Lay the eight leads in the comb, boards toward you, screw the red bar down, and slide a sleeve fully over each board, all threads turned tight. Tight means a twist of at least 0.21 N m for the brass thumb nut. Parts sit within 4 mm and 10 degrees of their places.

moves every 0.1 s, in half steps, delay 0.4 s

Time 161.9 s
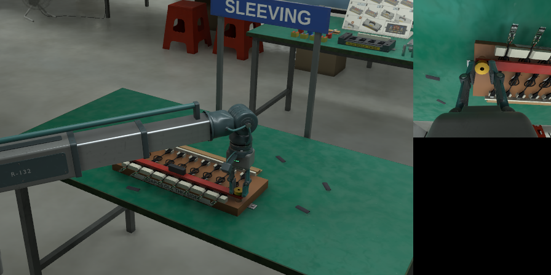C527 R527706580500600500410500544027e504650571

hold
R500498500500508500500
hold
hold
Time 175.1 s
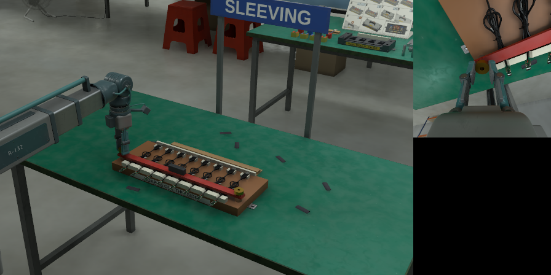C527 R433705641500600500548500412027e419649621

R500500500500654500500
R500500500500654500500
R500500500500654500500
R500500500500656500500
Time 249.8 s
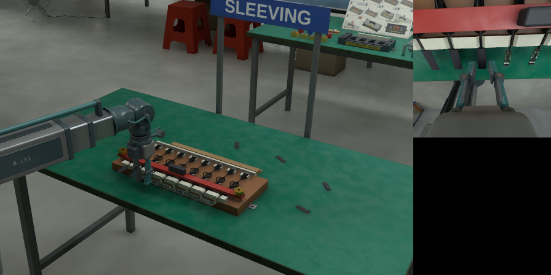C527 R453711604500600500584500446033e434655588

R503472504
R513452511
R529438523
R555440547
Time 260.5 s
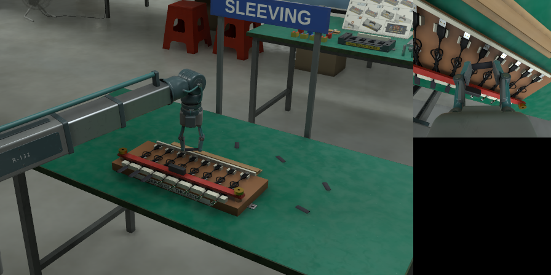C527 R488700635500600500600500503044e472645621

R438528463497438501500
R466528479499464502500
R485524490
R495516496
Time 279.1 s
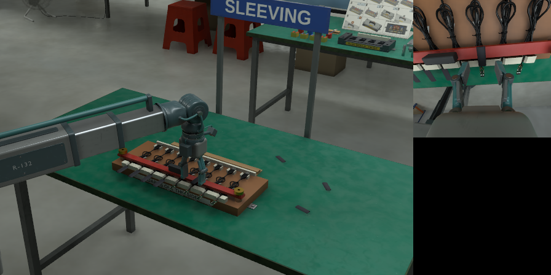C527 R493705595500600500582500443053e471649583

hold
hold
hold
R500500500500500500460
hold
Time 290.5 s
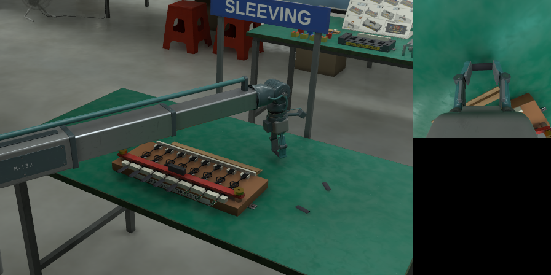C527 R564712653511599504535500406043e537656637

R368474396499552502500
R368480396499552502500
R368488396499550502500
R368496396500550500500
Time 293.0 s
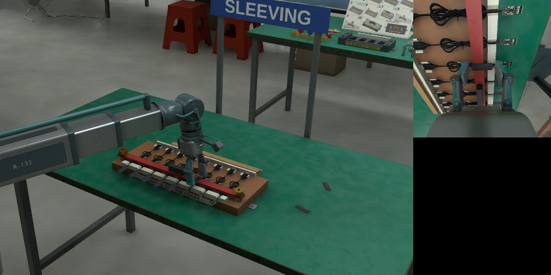C527 R496706598510599494445500416053e469651588

R495490496501422507500
R495492493503392508500
R493494492500372509500
R492496489497358510500
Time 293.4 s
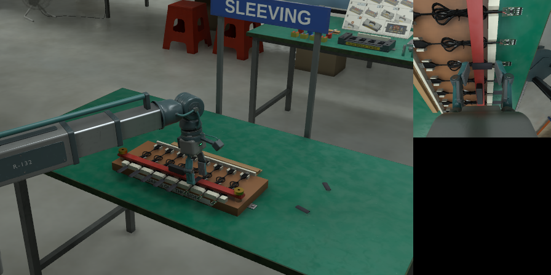C527 R496705598510599494448500415053e468650588

R492500489496356509500
R493502488495360511500
R492504489496378509500
R493506492496404507500
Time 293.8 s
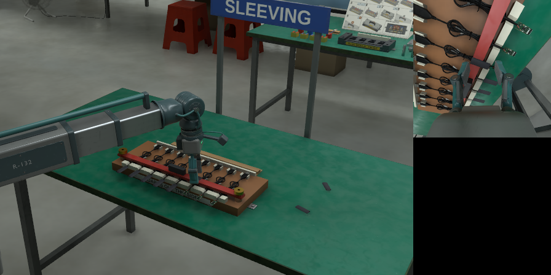C527 R495703597508600499495500400053e469648585

R494512495497434505500
R497520496
R499522497
R500518500500494500500
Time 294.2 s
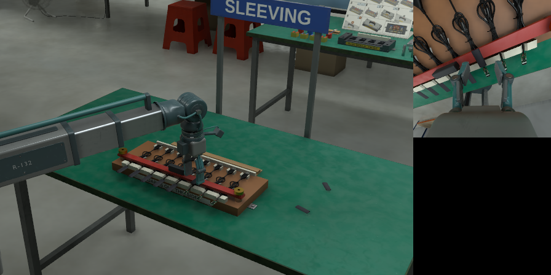C527 R494703595502600501564499423053e470648583

hold
hold
R500500500
hold
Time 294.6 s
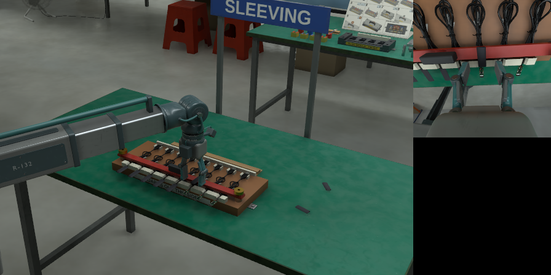C527 R493706594500600500583500445053e471650582

hold
hold
R500500500500500500460
hold
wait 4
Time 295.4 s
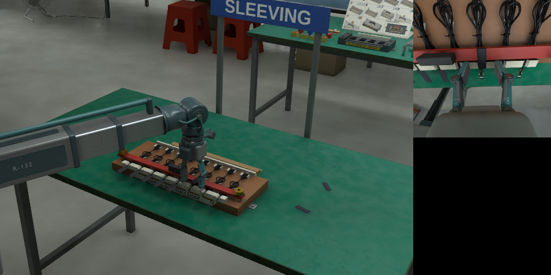C527 R493707594500600500584500445053e471651582

hold
hold
R499498497
R495494493500500500496
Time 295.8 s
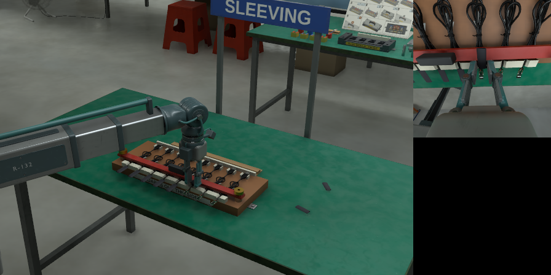C527 R493707594500600500584500445016e471651582

R484492479
R471494459
R454498435
R439500415
R435508410
R439518419
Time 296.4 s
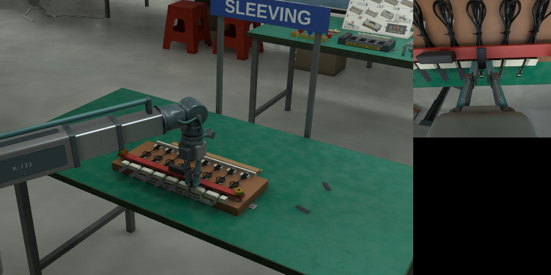C527 R492706593500600500584500445016e470651581

R456528440
R475530465
R490526484
hold
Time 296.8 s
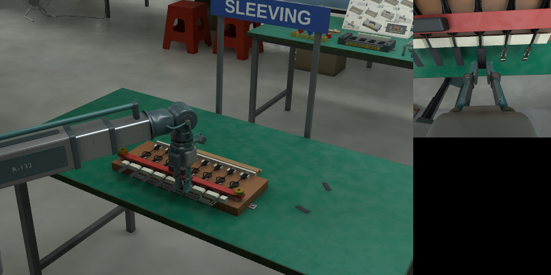C527 R484706582500600500584500445016e462651571

hold
hold
hold
hold
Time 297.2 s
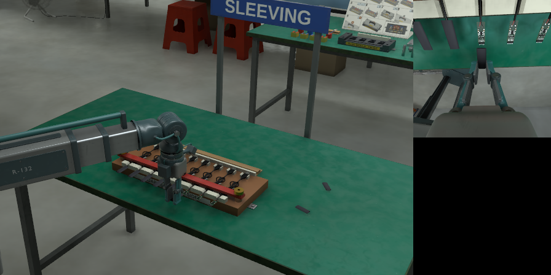C527 R479710575500600500584500446016e456654564

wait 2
R504500506
R507500512
R511500514
R509500513
hold
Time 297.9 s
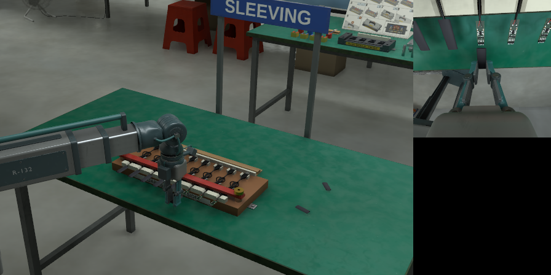C527 R479711574500600500584500445016e456655564

R502500505
R501500503
hold
hold
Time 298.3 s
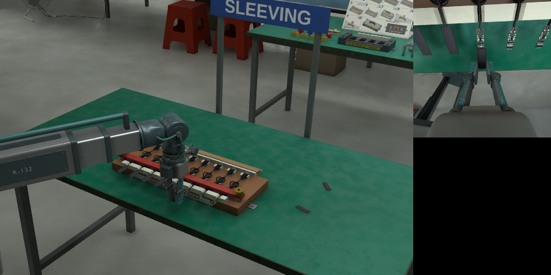C527 R480711576500600500584500445016e457655566

hold
R504500506
R509500513
R514500520
R516500526499500502500
R518500527
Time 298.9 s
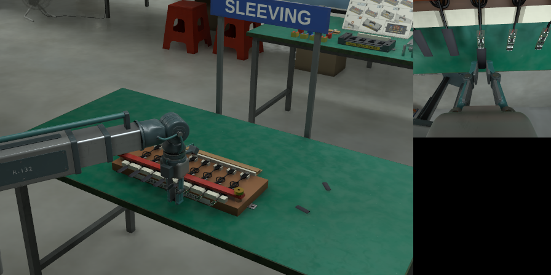C527 R480711577500600500584500445016e458655566

R518500527
R514500520
R510500516
hold
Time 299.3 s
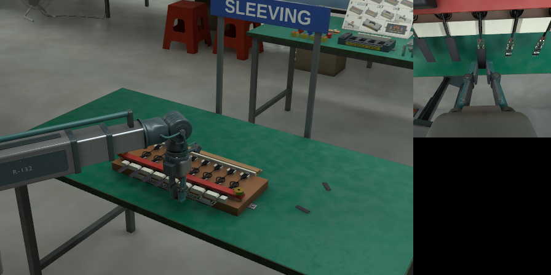C527 R482711580500600500584500446016e459655568

hold
hold
hold
R500500500500500500531
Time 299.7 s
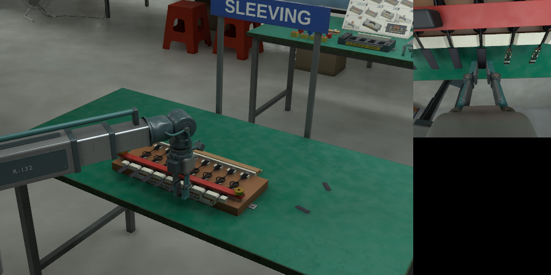C527 R484711583499600500584500445016e462655572

hold
hold
hold
hold
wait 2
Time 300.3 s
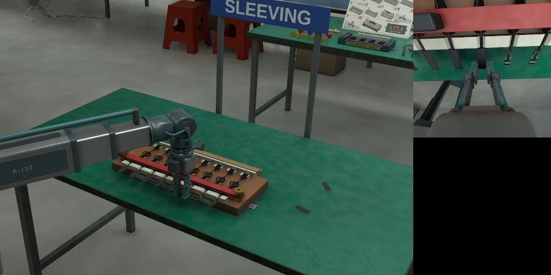C527 R485711584499600500584500445017e463655572

hold
R500492500
R500480500
R509466500
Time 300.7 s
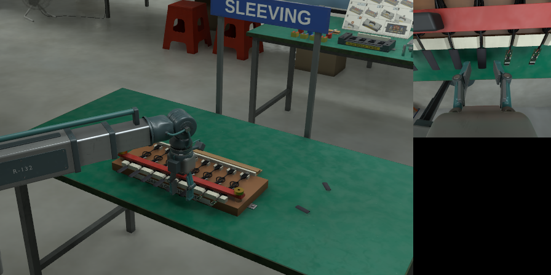C527 R485711584499600500584500445047e463655572

R525454499500502500500
R557452497500504500500
R598456495500508500500
R635466493500512500500
R662478492500514500500
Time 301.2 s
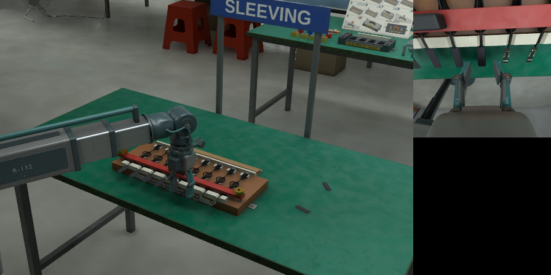C527 R485708584499600500584500445047e463653572

R674486490500516500500
R681494490500516500500
R683498489499516497500
R685500490499516497500
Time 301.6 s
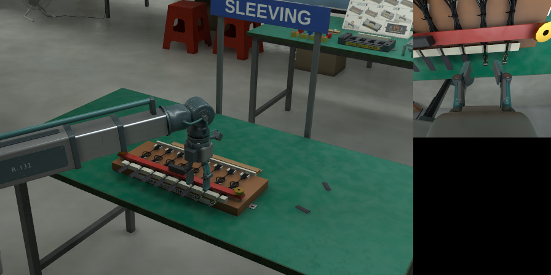C527 R500702583499600500581501442047e475647573

R684502488499516497500
R683506489501516498500
R679516489501516498500
R672532490501514498500
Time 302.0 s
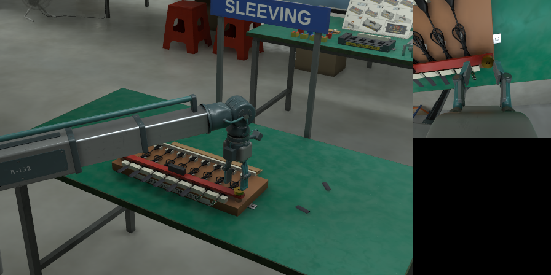C527 R528700582499600500576500435047e502645573

R648552492500512500500
R613574493500510500500
R571572497
R537550498
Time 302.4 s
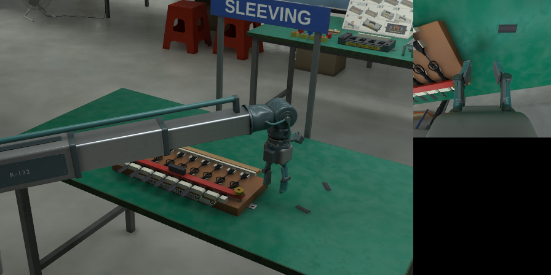C527 R557702580500600500570500429047e530646573

hold
hold
R500502500
hold
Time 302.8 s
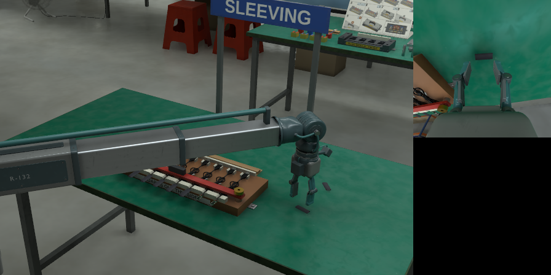C527 R574712579499600500566501425047e550654572

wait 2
R500512500500496500506
R497524501500494500500
R497532501500492500500
R497532501
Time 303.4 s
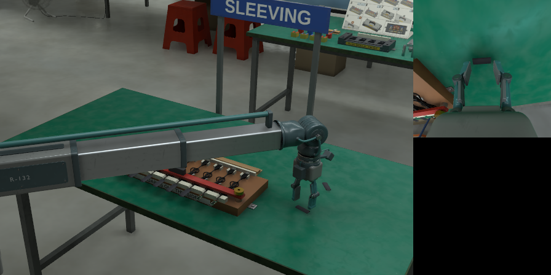C527 R575714579500600500566500425047e552657572

R498522499
hold
hold
hold
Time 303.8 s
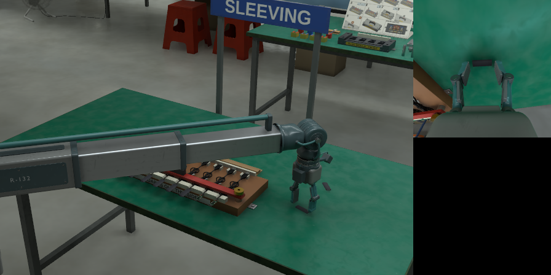C527 R575717579500600500568500427053e551659572

hold
hold
R500500500500500500488
hold
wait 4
